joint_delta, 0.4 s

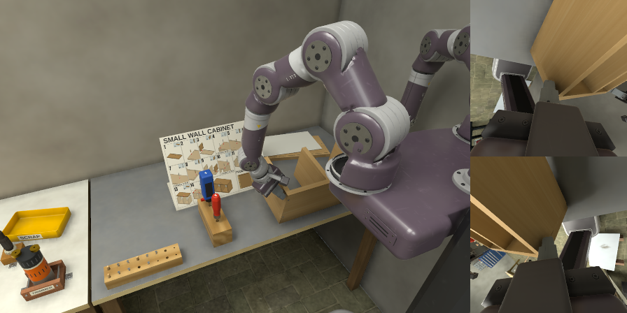R joints 23 60 33 83 57 35 -65, 367 -206 965, -5 54 -84, -26 -82 -51, 0. L joints 21 41 73 56 54 38 -56, 357 182 965, -1 -54 -84, 28 -81 52, 0. Torso joints 963. Base. Camera -296 594 1659, 77 -29 -57, -36 -93 -2

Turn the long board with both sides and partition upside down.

R484512491475514511507500 L484523480476507508512500 T499 B500500500
